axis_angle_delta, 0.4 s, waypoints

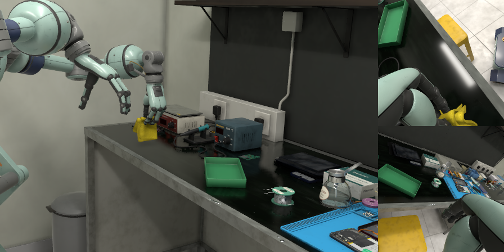R 482 15 227, 0 0 -100, 100 0 0, 96, tips 15 -12 123, 21 106 124, 4 106 125, -13 107 122. L 462 476 90, -35 34 -87, -62 61 49, 4, tips 15 -32 125, 23 -51 125, 6 -51 125, -10 -43 55. Camera 911 -1066 460, -18 95 -23, 98 20 4

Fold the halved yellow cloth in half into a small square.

right position: 0.0 0.0 0.0
left position: -1.5 1.6 -1.0; rotation: 0.70 0.71 0.00 16.3; gripper: 0.0; thumb: 0.2 -1.9 -0.6; index: -0.2 0.7 -0.3; middle: -0.1 0.6 -0.4; ring: 0.0 0.1 0.1
